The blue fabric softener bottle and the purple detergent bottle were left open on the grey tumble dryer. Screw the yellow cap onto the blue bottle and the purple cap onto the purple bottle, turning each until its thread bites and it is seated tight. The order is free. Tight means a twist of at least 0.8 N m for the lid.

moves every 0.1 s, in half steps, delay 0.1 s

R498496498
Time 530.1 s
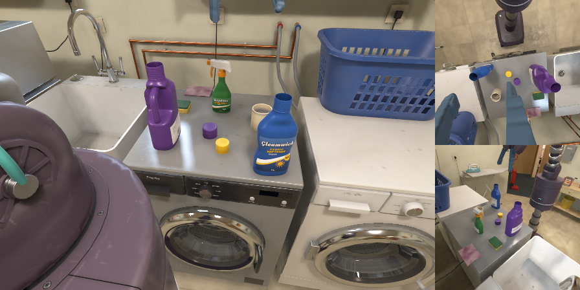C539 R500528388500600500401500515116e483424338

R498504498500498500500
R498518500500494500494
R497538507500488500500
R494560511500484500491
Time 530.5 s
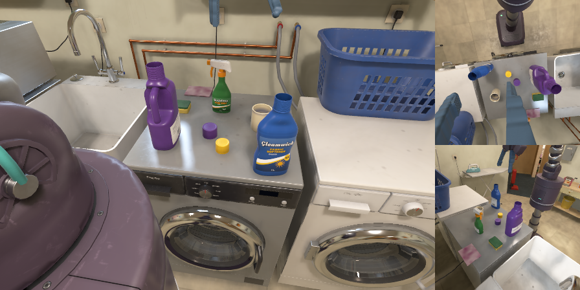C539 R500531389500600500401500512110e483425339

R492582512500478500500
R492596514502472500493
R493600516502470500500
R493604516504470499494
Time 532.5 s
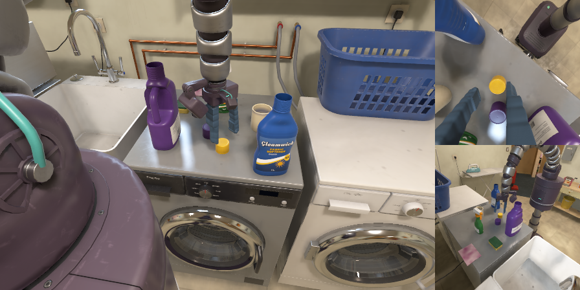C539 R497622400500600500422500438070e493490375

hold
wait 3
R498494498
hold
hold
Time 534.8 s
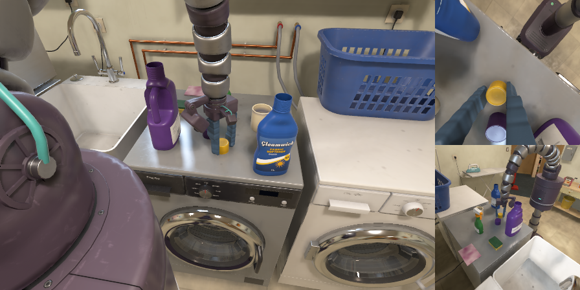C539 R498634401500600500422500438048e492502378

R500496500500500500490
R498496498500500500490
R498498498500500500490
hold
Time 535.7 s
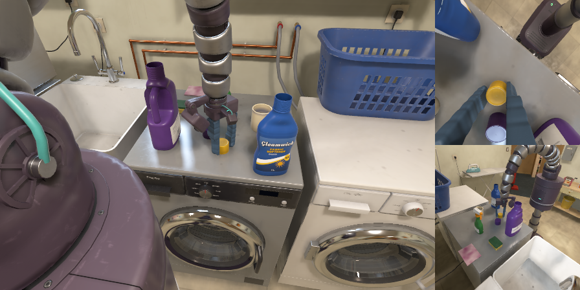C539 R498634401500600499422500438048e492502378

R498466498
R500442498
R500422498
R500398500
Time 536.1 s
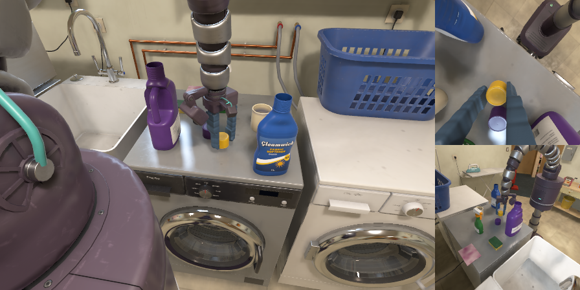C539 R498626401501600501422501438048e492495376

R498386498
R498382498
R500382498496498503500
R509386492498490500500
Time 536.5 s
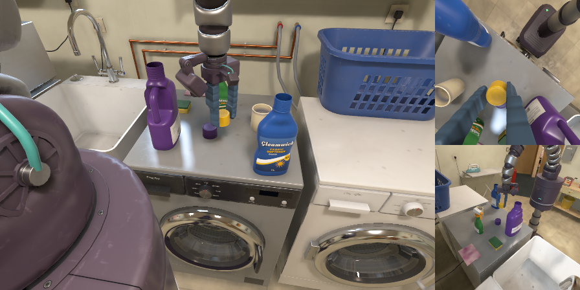C539 R498601401501600501422502438048e492475370

R518394478498478498500
R538402464500460498500
R553412447501444496500
R569420434503432493500
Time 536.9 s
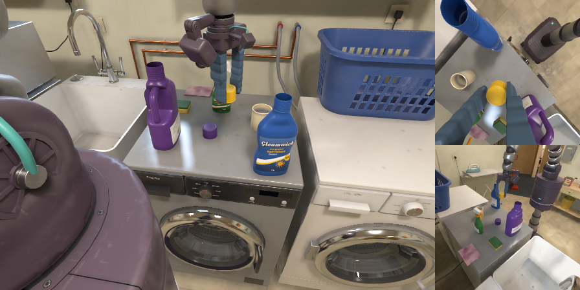C539 R504579395503600504438505422048e495458358

R579424432502426489500
R583424434500422488500e547458404
R581426434498420488500e543462401
R580428436497422486500e541472401
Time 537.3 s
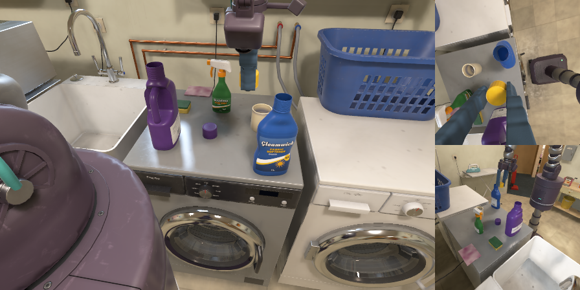C539 R521563381508599510489511401048e505446335

R577436441497426484500
R565462453497440486500
R546494465496456489500
R527526479497472492500
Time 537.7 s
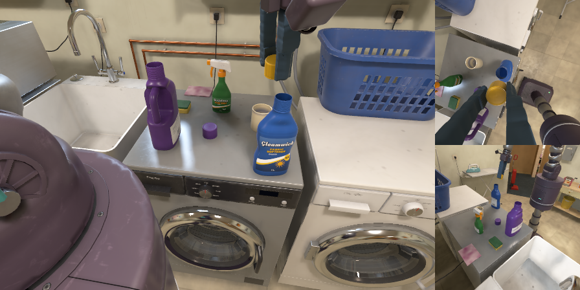C539 R536553370511598515539510408048e513442314

R510542488499486496500
R501538494
R499524496
R499508496
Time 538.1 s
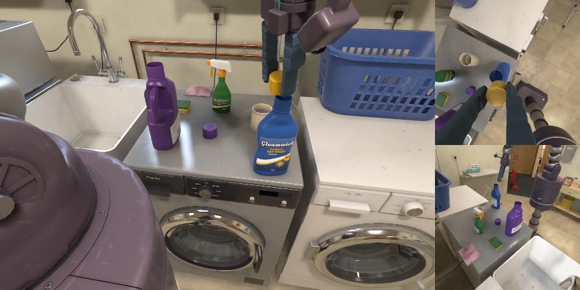C539 R539561369512598515547507412048e516446313

R497500496
hold
hold
R503502504
R508508509
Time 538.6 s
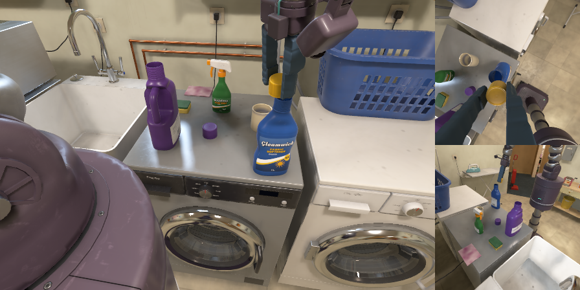C539 R539562368512598515547508412048e517447313

R513514516500500498500
R515518517
R513518514
R508516509
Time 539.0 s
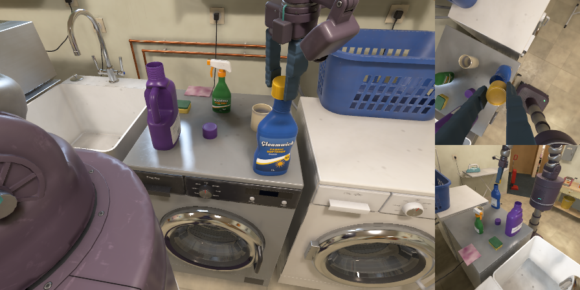C539 R542566372512598515547507412048e519451317

R503510506
R503504506
R503500506
R503500506498500500500
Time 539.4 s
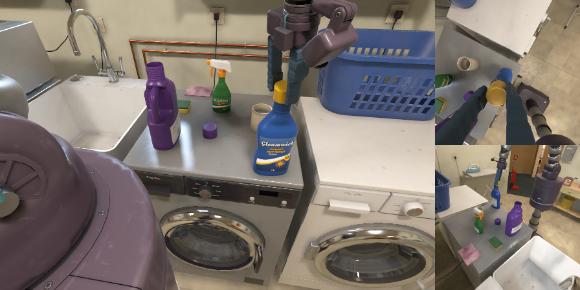C539 R544569374513598515548507412048e520453320

R503500506492500503500
R505500503487500508500
R500500498483500509500
R499502496481502510500
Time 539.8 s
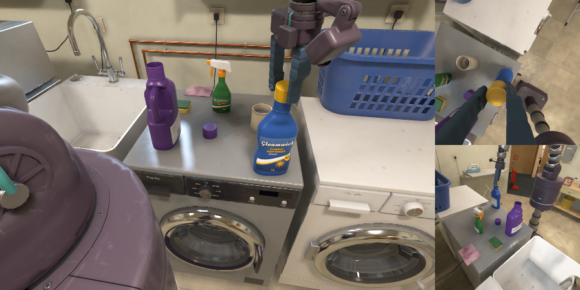C539 R545569375507599511548506412048e521456323

R497502496485502507500
R498502498490500502500
R495500495494498501500
R497498496498500500500
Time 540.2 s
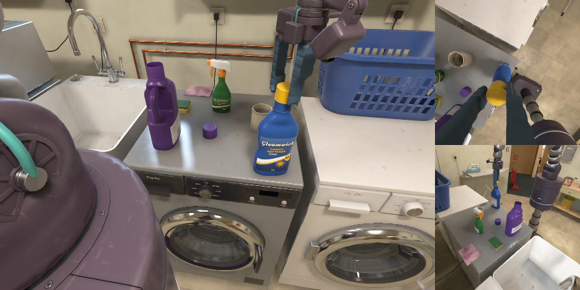C539 R545570375501600501547501412048e521459332

hold
R498498498
hold
R498504498
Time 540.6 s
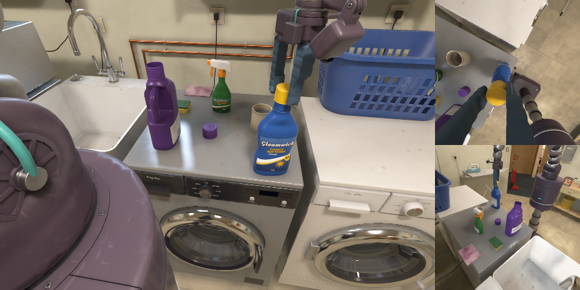C539 R545571375500600500547500412048e520459332

R498510498
R498518498
R497524496
R497522494500506498500
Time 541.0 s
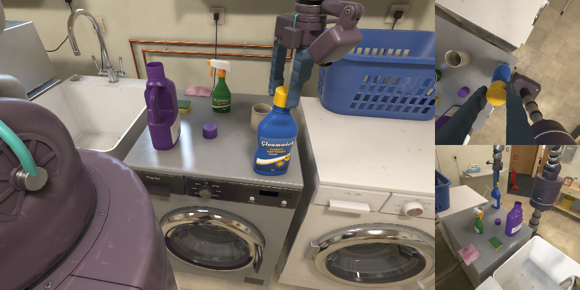C539 R545573375500600500547500412048e521461333

R495514495500518498500
R488512492500540500500
R484512493498560500500
R482512493498572500500
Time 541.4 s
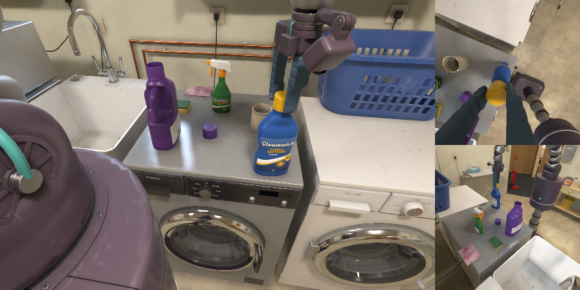C539 R544576374501600501533501406048e521462333

R481512495498576500500
R479512498498580500500
R480512500498580500500
R480512504498578500500
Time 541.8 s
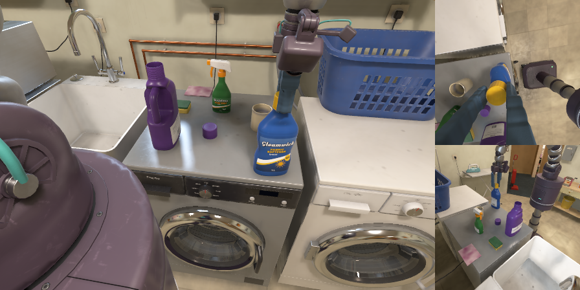C539 R540576374501600500478501403048e521460333

R483512505500578502500
R483512507500580502500
R483512509500580500500
R486512511500580500500
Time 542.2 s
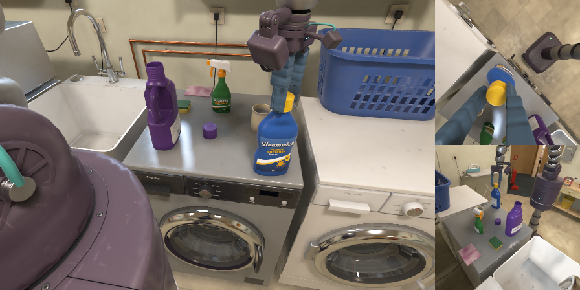C539 R537576376501600500427501432048e519459336

R488510512500578502500
R490510514500578502500e501514514
R492510514502578500500
R495510515502580500500
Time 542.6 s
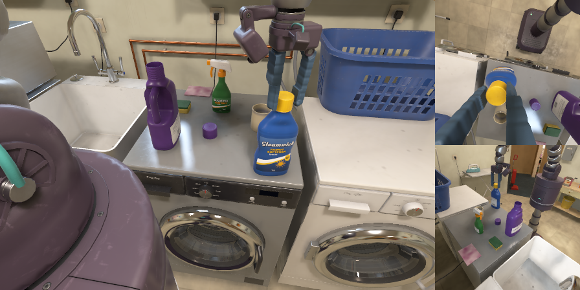C539 R536576379501600500401501484048e517459339

R499510514502580500500
R501510514502578500500
R502510512502578500500
R506510511502580498500
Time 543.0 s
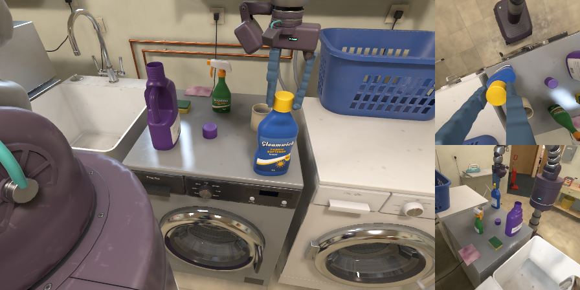C539 R536576383500600499409501542048e516459344

R508510511502578498500
R510510508502578498500
R511510506502580498500
R513510504502580498500
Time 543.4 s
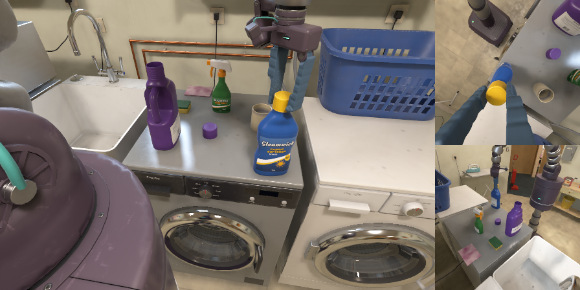C539 R538577385500600499448501585048e516460347

R513510502502580498500
R514510497501578496500
R513510495501580496500
R515510493502580498500
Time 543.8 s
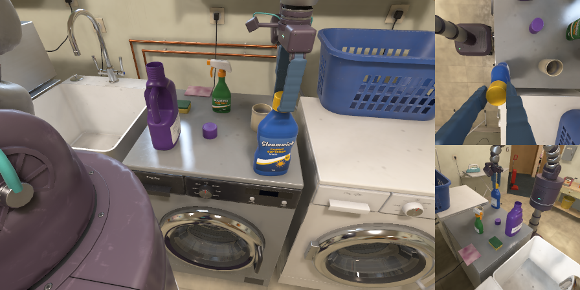C539 R542577386500600499504501600048e517461349

R513510494502576498500
R511508492501564496500
R507506493500550498500
R503502495500530498500
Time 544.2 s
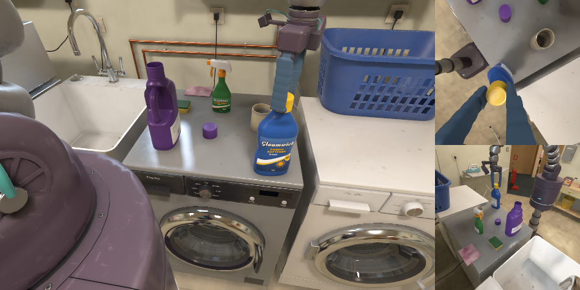C539 R545577385500600500556500583048e519461348

R500498498
R499498496
hold
R500498498500502498500
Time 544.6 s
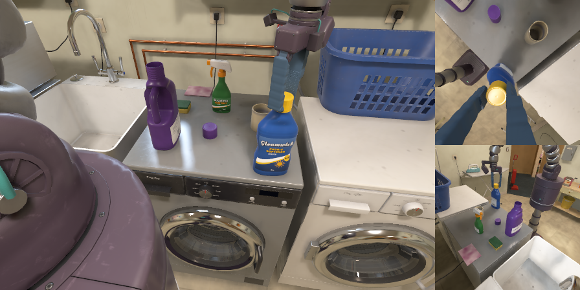C539 R545577385499600500566500575048e520461348

hold
R500498498500500498516
hold
hold
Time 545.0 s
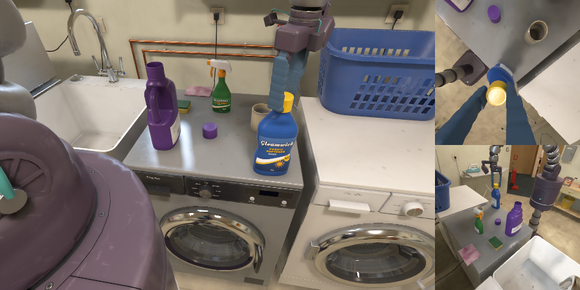C539 R545577385500600500566500575050e520461348

hold
R498494498500498500500
R496496503500484500500
R495496507502466500500
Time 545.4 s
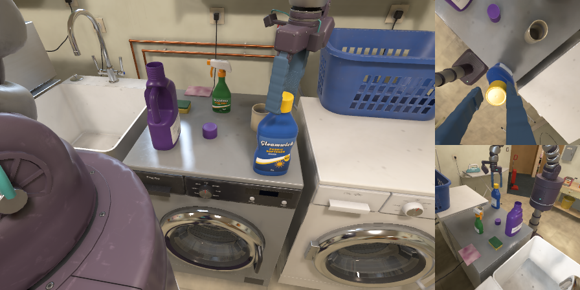C539 R546577385500600499566500575064e520461348

R488496510502438500500
R479496510500414500500
R475496507500404500500
R474496501500402500500
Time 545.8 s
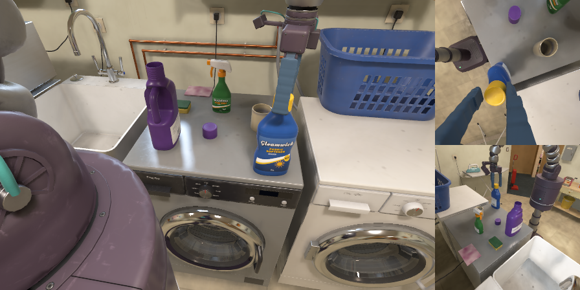C539 R543577387500600500527500596064e518461349

R472498493500400502500
R473500487498402502496
R479500486498414502500
R487500484498432500493
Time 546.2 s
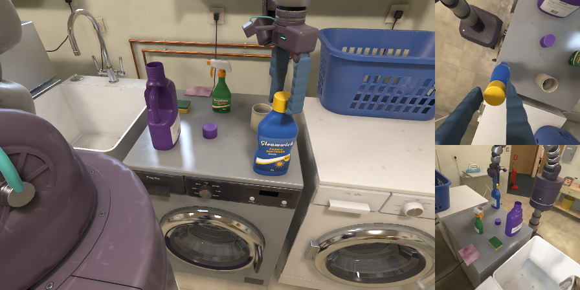C539 R538577386501600500454500589063e516460348

R494502487500456500500
R499502492500478502460
R499500496500492502460
R500500498500500500460
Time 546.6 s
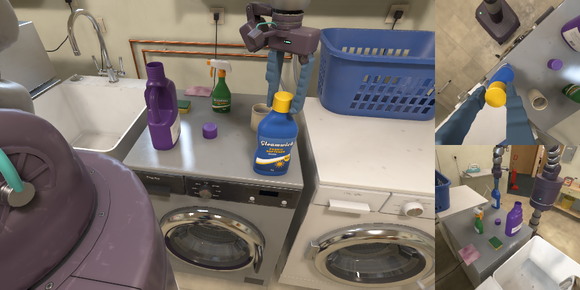C539 R537578384500600500425500566049e516460346

R498500498500500500490
R498500498500500500490
R498504498500502500490
R498510498500504500500
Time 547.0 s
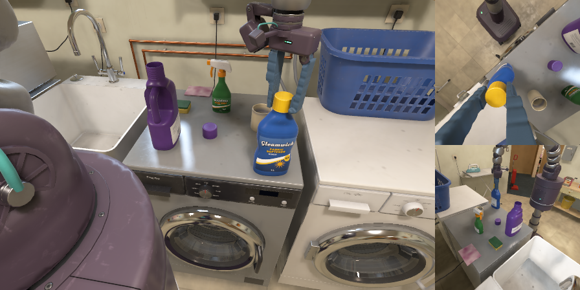C539 R537578384500600500424500565048e516460346

R500514500500516500500
R502516502500528500500
R505514503500534500500
R504512501500534500500
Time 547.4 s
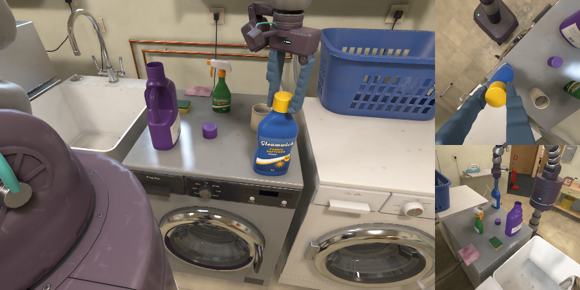C539 R537578384501600500431501573048e516460347

R502508500500524500500
R502504498
R499504496
hold
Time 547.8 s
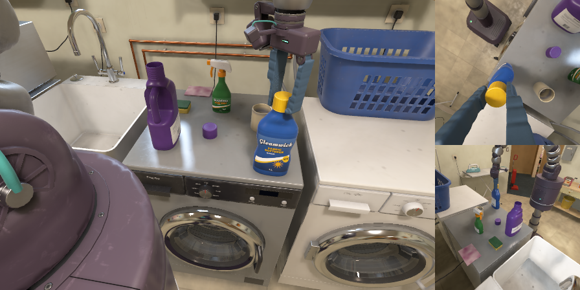C539 R538578385500600500443500582048e516460348

hold
R499504496500502500500
R499502496
R499498496
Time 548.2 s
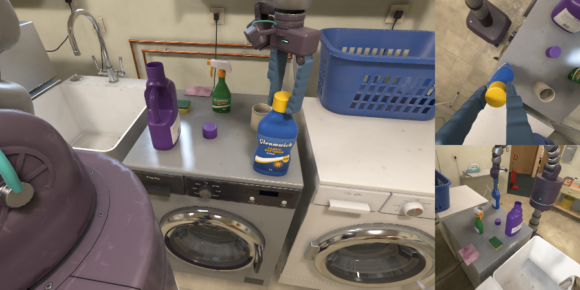C539 R538578385500600500444500583048e516460347

R499490496500500500500
R497478492500492500500
R492466489498482500500
R487464482498462500500e495482483
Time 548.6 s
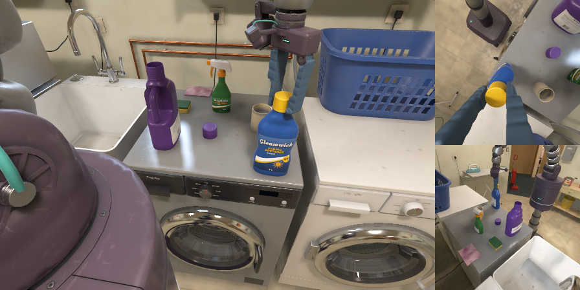C539 R538577385500600500441500581048e516459346

R483464473496440501500e496480476
R481474461494422501500e497482474
R479482455492410503500e498490478
R483486452491406506500
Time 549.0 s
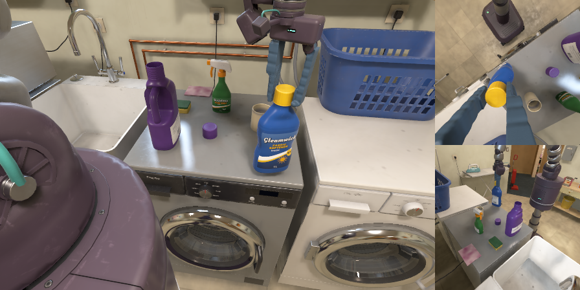C539 R535572379500600499413501550048e516455340

R487486454493406505500
R492486455495406505500
R494486454495406505500
R498484454493406507500
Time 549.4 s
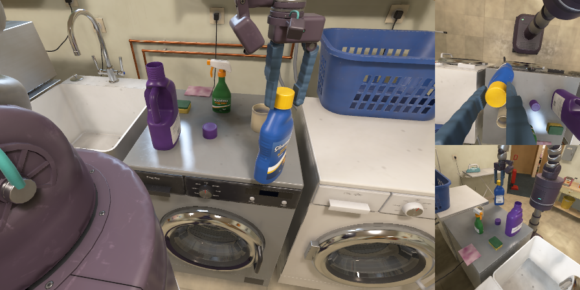C539 R532571370499600495402498479048e517453332

R502484457493406507500
R505486458496404509500
R505488460496406509500
R506494468494414509500
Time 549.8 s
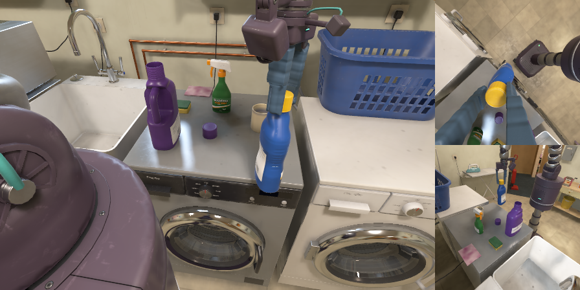C539 R532569360498600491442492419048e519453324

R508504476493422507500
R506524489491442508500
R504544499487462506500
R502566510484480503500
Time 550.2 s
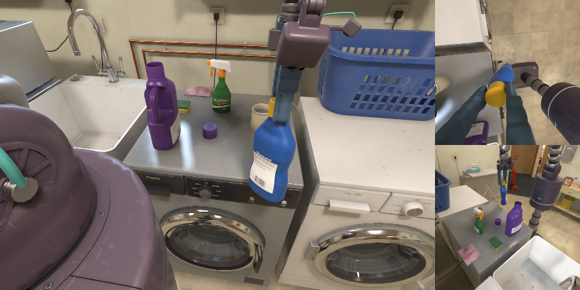C539 R534572355497599485495485401048e520457325

R503578518484492499500
R499580514484498499500
R500576510484498499500
R499572504487498496500
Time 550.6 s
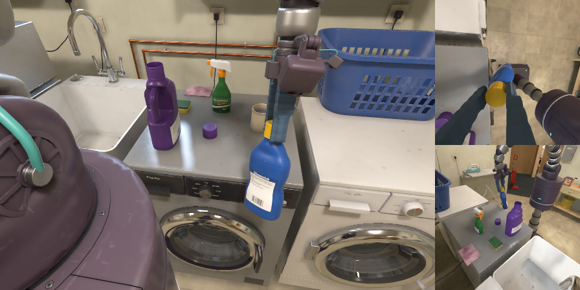C539 R535590358493596472505472404048e519473345

R496566499489500496500
R495556497490500500500
R497546496490500500500e478564547
R500532500e480546532
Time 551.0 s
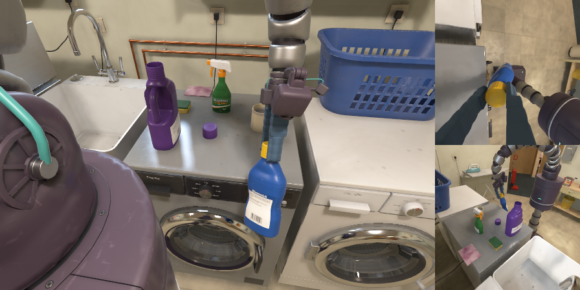C539 R535606358494593463505463407048e516488359

R496516499497500496500e488524521
R496502499e497512517
hold
hold
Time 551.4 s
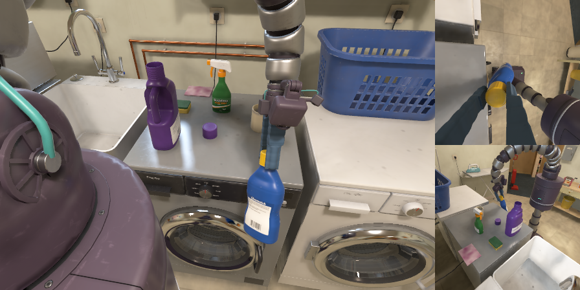C539 R535612359495592461505461408048e513494362

R497490496496500501500
hold
hold
hold
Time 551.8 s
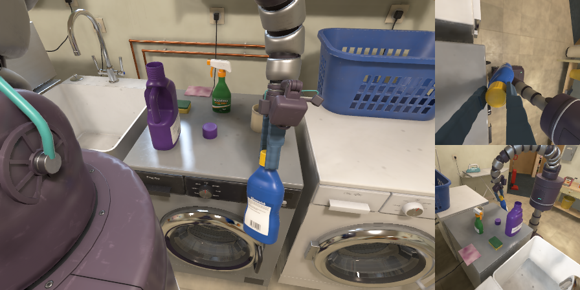C539 R535612359494592460506460408048e513495363

R498492498496500501500
hold
hold
hold
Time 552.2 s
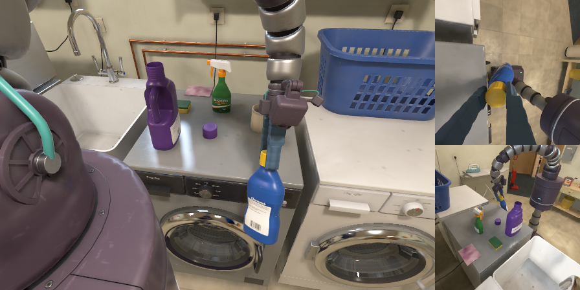C539 R535612359494591460505460409048e513495363

hold
hold
hold
hold
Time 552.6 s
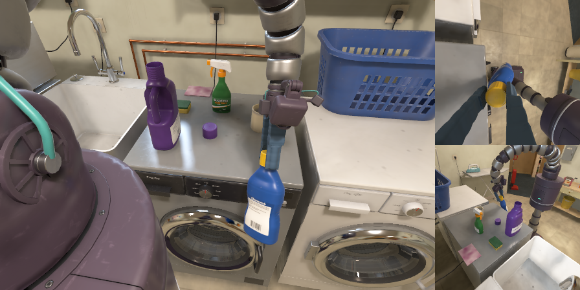C539 R535612359494591460506460408048e513495363

R498490500494502501500
R501492506490502500500
R502494512487502498500
R499496518487504496500
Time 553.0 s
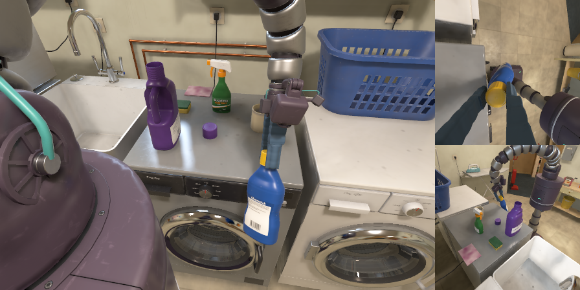C539 R535612359493590457505457410048e513497366

R499496518487506496500
R497496519489508496500
R497500519494512491500
R495502519497518484500
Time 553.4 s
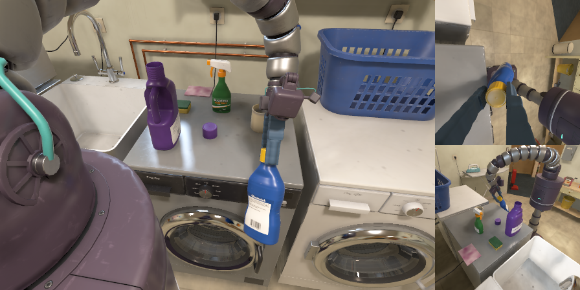C539 R535612363491585448500448415048e509507376

R493504520501522482500
R496502523501524482500
R498504523503524481500
R500506524505524481500
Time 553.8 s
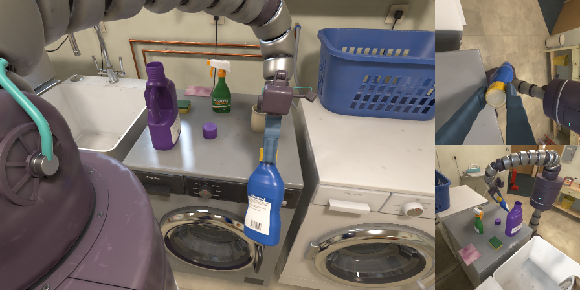C539 R534612364491581442484442420048e505514380

R498506521507524480500
R497508519509522482500
R497508519511520482500
R497508519511520482500
